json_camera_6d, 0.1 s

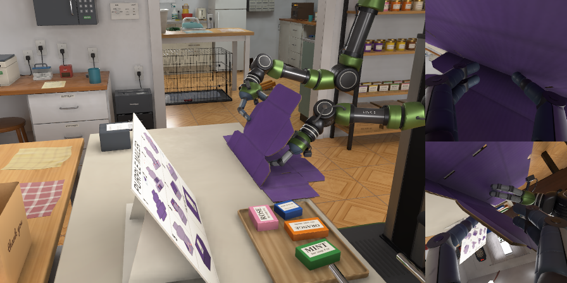R 164 -98 1404, 17 82 -55, 94 -30 -17, 52, tips 0 -34 145, 12 34 146, -12 34 146. L 189 51 1306, -80 44 42, -4 65 -76, 51, tips 0 34 145, 12 -34 146, -12 -34 147. Base. Camera 545, -1 -93 -36
{"right": {"position": [0.164, -0.098, 1.404], "rotation": [0.306, 0.490, 0.816, 0.937, -0.304, -0.169], "gripper": 0.052, "thumb": [0.000, -0.034, 0.145], "index": [0.012, 0.034, 0.146], "middle": [-0.012, 0.034, 0.146]}, "left": {"position": [0.189, 0.051, 1.306], "rotation": [0.605, 0.621, 0.498, -0.038, 0.648, -0.761], "gripper": 0.051, "thumb": [0.000, 0.034, 0.145], "index": [0.012, -0.034, 0.146], "middle": [-0.012, -0.034, 0.147]}, "base": [0.000, 0.000, 0.000]}

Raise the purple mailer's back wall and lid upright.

{"right": {"position": [0.183, -0.092, 1.412], "rotation": [0.267, 0.489, 0.830, 0.945, -0.300, -0.128], "gripper": 0.049, "thumb": [0.000, -0.033, 0.145], "index": [0.012, 0.035, 0.147], "middle": [-0.012, 0.035, 0.147]}, "left": {"position": [0.190, 0.060, 1.310], "rotation": [0.618, 0.604, 0.503, -0.037, 0.661, -0.749], "gripper": 0.062, "thumb": [0.000, 0.045, 0.147], "index": [0.012, -0.034, 0.147], "middle": [-0.012, -0.034, 0.147]}, "base": [0.000, 0.000, 0.000]}
